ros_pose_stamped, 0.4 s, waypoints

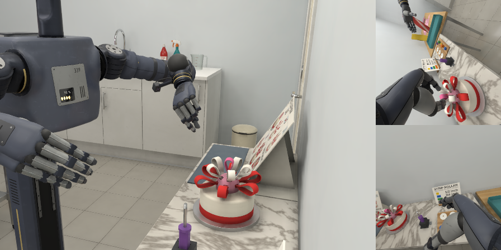R 480 -342 320, 7 76 -64, 100 -9 0, 96, tips 15 -12 123, 21 106 124, 4 106 125, -13 107 122, -28 104 102. L 464 156 244, 54 9 -83, -19 98 -1, 12, tips 15 -28 124, 15 -66 125, 6 -43 74, -10 -40 66, -21 -40 59. Base. Camera 928 -715 545, -47 84 -29, 87 49 2
right_pose: {position: {x: 0.4796, y: -0.3422, z: 0.3204}, orientation: {x: -0.669, y: -0.611, z: -0.313, w: 0.285}}
right_gripper: {position: 0.0960}
right_thumb: {thumb_x: 0.0150, thumb_y: -0.0121, thumb_z: 0.1230}
right_index: {index_x: 0.0211, index_y: 0.1057, index_z: 0.1242}
right_middle: {middle_x: 0.0040, middle_y: 0.1064, middle_z: 0.1253}
right_ring: {ring_x: -0.0125, ring_y: 0.1067, ring_z: 0.1216}
right_little: {little_x: -0.0281, little_y: 0.1044, little_z: 0.1022}
left_pose: {position: {x: 0.4642, y: 0.1559, z: 0.2442}, orientation: {x: -0.092, y: 0.953, z: 0.020, w: 0.287}}
left_gripper: {position: 0.0115}
left_thumb: {thumb_x: 0.0148, thumb_y: -0.0280, thumb_z: 0.1240}
left_index: {index_x: 0.0150, index_y: -0.0657, index_z: 0.1252}
left_middle: {middle_x: 0.0062, middle_y: -0.0433, middle_z: 0.0739}
left_ring: {ring_x: -0.0098, ring_y: -0.0404, ring_z: 0.0660}
left_little: {little_x: -0.0215, little_y: -0.0396, little_z: 0.0594}
base: {forward: 0.0000, left: 0.0000, turn_left: 0.000}

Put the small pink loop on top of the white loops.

right_pose: {position: {x: 0.4799, y: -0.3424, z: 0.3202}, orientation: {x: -0.669, y: -0.610, z: -0.313, w: 0.285}}
right_thumb: {thumb_x: 0.0149, thumb_y: -0.0120, thumb_z: 0.1231}
right_index: {index_x: 0.0211, index_y: 0.1056, index_z: 0.1243}
right_middle: {middle_x: 0.0039, middle_y: 0.1063, middle_z: 0.1253}
right_ring: {ring_x: -0.0126, ring_y: 0.1067, ring_z: 0.1216}
left_pose: {position: {x: 0.4629, y: 0.1558, z: 0.2427}, orientation: {x: -0.092, y: 0.954, z: 0.020, w: 0.284}}
left_thumb: {thumb_x: 0.0149, thumb_y: -0.0278, thumb_z: 0.1240}
left_index: {index_x: 0.0149, index_y: -0.0658, index_z: 0.1259}
left_middle: {middle_x: 0.0060, middle_y: -0.0435, middle_z: 0.0733}
left_ring: {ring_x: -0.0100, ring_y: -0.0401, ring_z: 0.0657}
left_little: {little_x: -0.0213, little_y: -0.0395, little_z: 0.0595}
base: {forward: 0.0000, left: 0.0001, turn_left: 0.000}
